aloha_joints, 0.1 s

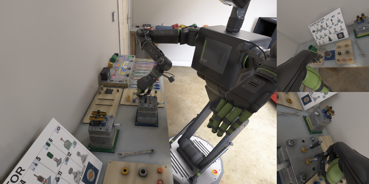R joints 86 39 -105 128 37 -87 90, 426 -126 114, 5 -17 -98, 100 7 4, 1, tips 18 36 106, 18 60 108, 6 43 71, -10 40 63, -21 40 56. L joints 54 71 -15 123 76 -102 37, 405 344 339, 0 0 -100, -100 0 0, 96, tips 15 12 123, 21 -106 124, 4 -106 125, -13 -107 122, -28 -104 102. Torso joints 446. Base. Camera 780 530 652, -36 -74 -56, -90 43 2
[0.941, 1.237, -0.270, 2.152, 1.323, -1.777, 0.651, 1.00, 0.015, 0.012, 0.123, 0.021, -0.106, 0.124, 0.004, -0.106, 0.125, -0.013, -0.107, 0.122, -0.028, -0.104, 0.102, 1.498, 0.673, -1.840, 2.235, 0.638, -1.521, 1.568, 0.01, 0.018, 0.036, 0.106, 0.018, 0.060, 0.108, 0.006, 0.043, 0.071, -0.010, 0.040, 0.063, -0.021, 0.040, 0.056, 0.446, 0.000, 0.000, 0.000]

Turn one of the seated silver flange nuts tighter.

[0.941, 1.237, -0.270, 2.152, 1.324, -1.777, 0.651, 1.00, 0.015, 0.012, 0.123, 0.021, -0.106, 0.124, 0.004, -0.106, 0.125, -0.013, -0.107, 0.122, -0.028, -0.104, 0.102, 1.482, 0.635, -1.818, 2.216, 0.662, -1.604, 1.644, 0.00, 0.022, 0.061, 0.088, 0.024, 0.035, 0.089, 0.006, 0.043, 0.068, -0.010, 0.040, 0.060, -0.021, 0.040, 0.054, 0.446, 0.000, 0.000, 0.000]
